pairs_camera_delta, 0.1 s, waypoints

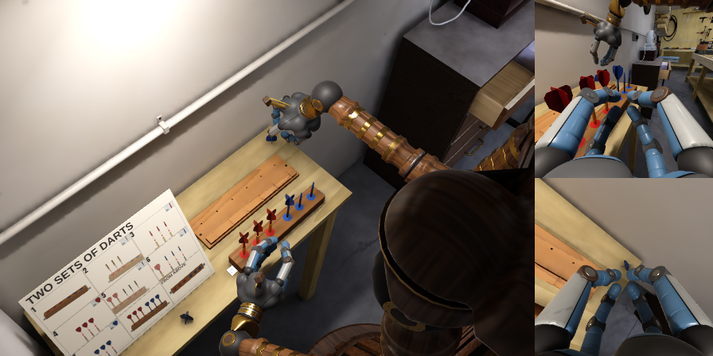R 42 -151 1647, -38 20 90, 76 -48 43, 21, tips 0 -20 179, 21 0 179, 0 21 179, -21 0 179. L 29 185 1454, 36 -76 53, 69 -17 -71, 24, tips 0 22 179, 21 0 179, 0 -22 179, -21 0 179. Base. Camera 1431, 3 -54 -84

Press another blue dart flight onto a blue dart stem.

R: position x=-4 y=+5 z=+44 rotation rx=+4.6 ry=-1.3 rz=-6.5 thumb thumb_x=+0 thumb_y=+0 thumb_z=+0 index index_x=+0 index_y=+0 index_z=+0 middle middle_x=+0 middle_y=+0 middle_z=+0 | L: position x=+0 y=+0 z=+0 rotation rx=-0.1 ry=+0.0 rz=+0.0 grip=-1 thumb thumb_x=+0 thumb_y=-1 thumb_z=+0 index index_x=-1 index_y=+0 index_z=-1 middle middle_x=+0 middle_y=+1 middle_z=+0 ring ring_x=+0 ring_y=+0 ring_z=+0 | base forward=+0 left=+0 turn_left=+0.0
